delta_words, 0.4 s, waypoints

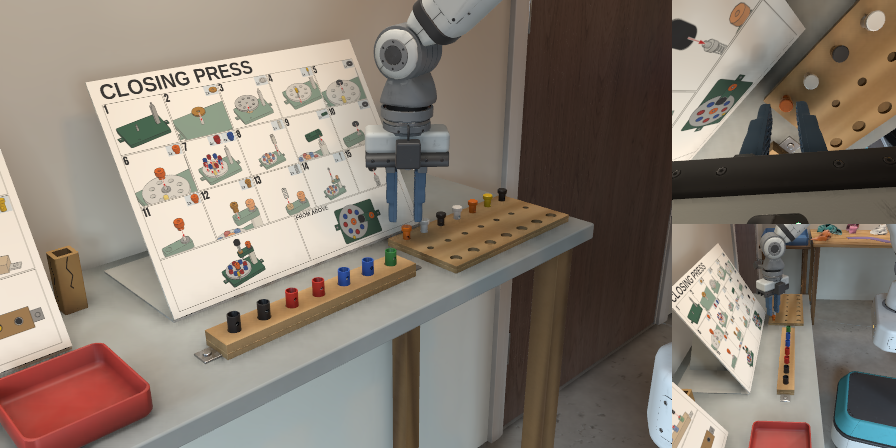R 84 379 962, -1 100 1, 100 1 -2, 24. Camera 424, -1 38 93, 100 3 0

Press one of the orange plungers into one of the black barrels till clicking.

R right 1 down 15 away 1
